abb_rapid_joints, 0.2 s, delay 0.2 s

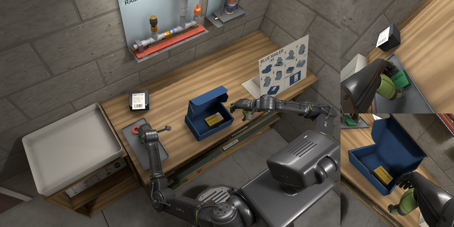R joints 40 64 -43 132 50 -80 47, 410 -239 920, -5 -1 -100, 98 17 -6, 62, tips 15 8 124, 21 85 125, 4 85 125, -13 86 122, -27 88 109. L joints 41 25 -32 76 31 -66 16, 619 219 804, -1 0 -100, -99 13 1, 45, tips 16 -17 124, 21 -77 125, 4 -78 125, -12 -78 122, -27 -75 109. Torso joints 409. Base. Camera 81 421 1990, 43 -28 -86, -54 -84 0
T_ROB_R: MoveAbsJ [40.2,64.4,-43.1,131.9,50.4,-79.6,47.2], vmax, fine, tool0;
T_ROB_R: g_MoveTo 62.3;
T_ROB_R: Set_thumb [15.0,7.9,124.2];
T_ROB_R: Set_index [20.7,85.3,125.5];
T_ROB_R: Set_middle [3.7,85.1,125.2];
T_ROB_R: Set_ring [-12.8,86.2,121.7];
T_ROB_R: Set_little [-27.2,88.3,109.1];
T_ROB_L: MoveAbsJ [40.9,25.4,-32.5,75.9,30.6,-66.0,15.5], vmax, fine, tool0;
T_ROB_L: g_MoveTo 45.0;
T_ROB_L: Set_thumb [15.8,-17.3,124.4];
T_ROB_L: Set_index [21.0,-77.0,125.2];
T_ROB_L: Set_middle [4.2,-77.5,125.3];
T_ROB_L: Set_ring [-12.5,-77.5,121.6];
T_ROB_L: Set_little [-27.1,-74.7,109.1];
Set_torso [408.6];
Set_base [0.0,0.0,0.0];

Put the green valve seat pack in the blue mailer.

T_ROB_R: Set_thumb [14.9,8.4,124.3];
T_ROB_R: Set_index [20.7,85.5,125.5];
T_ROB_R: Set_middle [3.8,85.3,125.3];
T_ROB_R: Set_ring [-12.8,85.7,122.1];
T_ROB_R: Set_little [-27.3,88.2,108.8];
T_ROB_L: MoveAbsJ [41.5,25.8,-32.2,77.1,31.0,-67.6,15.7], vmax, fine, tool0;
T_ROB_L: g_MoveTo 30.0;
T_ROB_L: Set_thumb [15.9,-31.5,122.3];
T_ROB_L: Set_index [20.9,-68.7,124.2];
T_ROB_L: Set_middle [4.2,-73.5,124.8];
T_ROB_L: Set_ring [-12.3,-74.5,121.0];
T_ROB_L: Set_little [-27.1,-73.9,109.1];
Set_base [0.0,-0.1,0.0];
